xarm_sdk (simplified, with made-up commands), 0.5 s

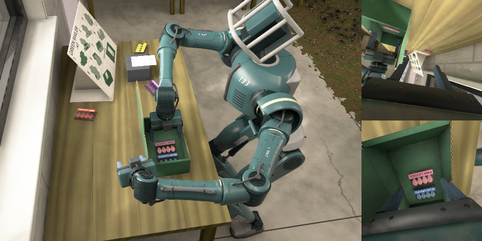R 415 100 81, 0 0 -100, -100 -1 0, 94. L 558 282 188, 15 -83 -53, 98 18 0, 63. Base. Camera 556 978 1111, -15 -67 -73, -98 19 3
right.set_servo_cartesian([415.4, 99.8, 81.3, -180.0, 0.0, -89.3])
right.set_gripper_position(729)
left.set_servo_cartesian([557.7, 282.2, 188.4, -179.9, 58.1, 100.5])
left.set_gripper_position(487)
base.move(0.0, 0.0, 0.0)

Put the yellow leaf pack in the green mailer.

right.set_servo_cartesian([415.2, 22.4, 122.0, -179.5, -1.2, -81.0])
left.set_servo_cartesian([557.8, 282.5, 188.5, -179.9, 58.0, 100.5])
base.move(-0.1, -0.1, 0.0)
